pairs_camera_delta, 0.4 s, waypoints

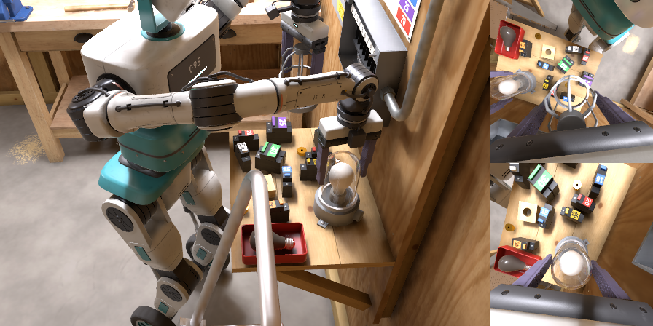R 231 27 1092, 1 73 69, 97 -17 16, 95. L 140 -217 1173, 1 73 69, -50 -59 63, 106. Base. Camera 902, -2 -73 -69

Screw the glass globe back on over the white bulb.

R: position x=+0 y=+0 z=+0 rotation rx=-0.9 ry=-39.8 rz=-37.7 | L: position x=+0 y=+0 z=+0 grip=-12 | base forward=+0 left=+0 turn_left=+0.0
